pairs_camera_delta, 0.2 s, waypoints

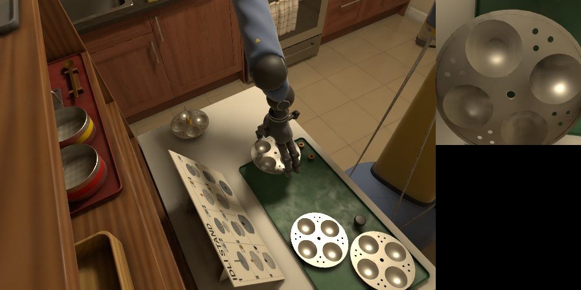R 201 25 975, 11 60 79, 50 66 -57, 152, tips 0 -91 174, 15 95 175, -15 95 175. Camera 912, -11 -61 -79

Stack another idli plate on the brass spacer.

position x=-46 y=-33 z=+9 rotation rx=-0.2 ry=-0.8 rz=-1.3 grip=-4 thumb thumb_x=+0 thumb_y=+9 thumb_z=+3 index index_x=+0 index_y=-7 index_z=+2 middle middle_x=+0 middle_y=-7 middle_z=+2
